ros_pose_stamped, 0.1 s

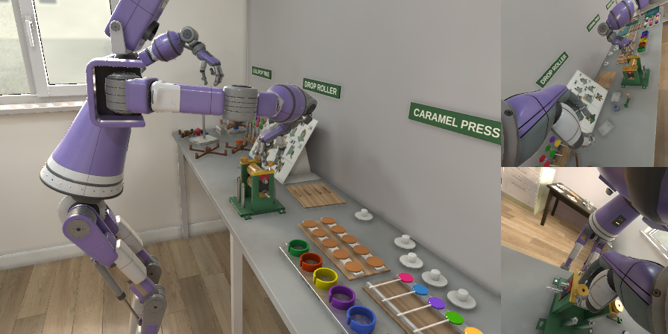R 494 -174 190, 0 1 -100, -97 25 0, 19, tips 15 31 124, 24 64 125, 6 65 124, -10 43 56. L 420 351 395, 0 0 -100, -77 64 0, 34, tips 15 -22 124, 24 -71 125, 6 -71 125, -10 -40 66. Base. Camera 42 -1222 592, 32 88 -35, 94 -34 1
right_pose: {position: {x: 0.4941, y: -0.1745, z: 0.1899}, orientation: {x: -0.613, y: 0.790, z: 0.003, w: 0.003}}
right_gripper: {position: 0.0188}
right_thumb: {thumb_x: 0.0152, thumb_y: 0.0307, thumb_z: 0.1240}
right_index: {index_x: 0.0240, index_y: 0.0645, index_z: 0.1248}
right_middle: {middle_x: 0.0062, middle_y: 0.0646, middle_z: 0.1244}
right_ring: {ring_x: -0.0098, ring_y: 0.0431, ring_z: 0.0558}
left_pose: {position: {x: 0.4198, y: 0.3513, z: 0.3950}, orientation: {x: 0.427, y: -0.904, z: -0.001, w: 0.000}}
left_gripper: {position: 0.0336}
left_thumb: {thumb_x: 0.0154, thumb_y: -0.0222, thumb_z: 0.1240}
left_index: {index_x: 0.0237, index_y: -0.0708, index_z: 0.1252}
left_middle: {middle_x: 0.0063, middle_y: -0.0708, middle_z: 0.1248}
left_ring: {ring_x: -0.0100, ring_y: -0.0401, ring_z: 0.0659}
base: {forward: 0.0000, left: 0.0000, turn_left: 0.000}

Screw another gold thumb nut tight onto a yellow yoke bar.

right_pose: {position: {x: 0.4941, y: -0.1745, z: 0.1839}, orientation: {x: -0.613, y: 0.790, z: 0.003, w: 0.003}}
right_gripper: {position: 0.0038}
right_thumb: {thumb_x: 0.0164, thumb_y: 0.0460, thumb_z: 0.1195}
right_index: {index_x: 0.0226, index_y: 0.0562, index_z: 0.1223}
right_middle: {middle_x: 0.0059, middle_y: 0.0575, middle_z: 0.1218}
right_ring: {ring_x: -0.0098, ring_y: 0.0432, ring_z: 0.0558}
left_pose: {position: {x: 0.4198, y: 0.3515, z: 0.3946}, orientation: {x: 0.427, y: -0.904, z: -0.001, w: 0.000}}
left_thumb: {thumb_x: 0.0153, thumb_y: -0.0223, thumb_z: 0.1240}
left_index: {index_x: 0.0237, index_y: -0.0710, index_z: 0.1251}
left_middle: {middle_x: 0.0058, middle_y: -0.0714, middle_z: 0.1248}
left_ring: {ring_x: -0.0099, ring_y: -0.0402, ring_z: 0.0651}
base: {forward: 0.0000, left: -0.0002, turn_left: 0.000}
